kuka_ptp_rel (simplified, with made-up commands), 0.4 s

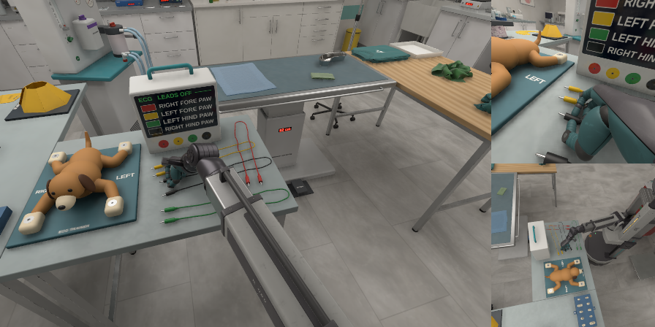R joints -29 96 83 22 -57 14, 600 412 845, -19 46 -87, 94 34 -3, 0, tips 19 36 103, 21 57 103, 6 33 82, -8 30 74, -17 31 65. Torso joints 451. Base. Camera 36 169 1438, 74 -2 -67, -3 -100 0

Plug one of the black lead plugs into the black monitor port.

PTP_REL {A1 -0.02, A2 -0.11, A3 1.0, A4 0.02, A5 0.09, A6 -0.02}
SET_middle({middle_x 0.0, middle_y -1.1, middle_z -5.5})
SET_ring({ring_x 0.2, ring_y -1.3, ring_z -4.4})
SET_little({little_x -0.3, little_y -1.2, little_z -3.9})
